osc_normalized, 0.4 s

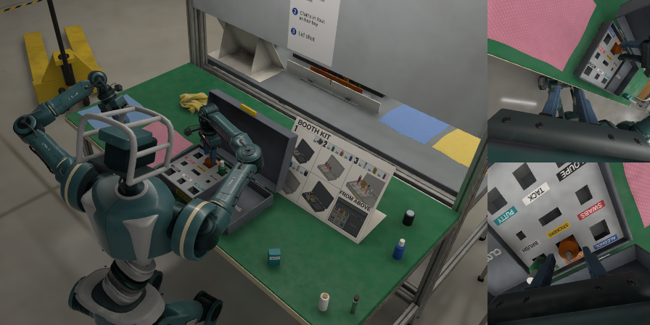R 514 26 876, -1 2 -100, 58 82 1, 53. L 392 330 993, 0 -47 -88, 1 -88 47, 30. Base. Camera -728 -761 2094, 68 35 -65, 46 -89 1

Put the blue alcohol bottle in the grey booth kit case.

[-0.084, -0.152, 0.286, 0.000, 0.000, 0.000, 0.04, 0.000, 0.000, 0.000, 0.000, 0.000, 0.000, 0.45, 0.000, 0.000, 0.000]
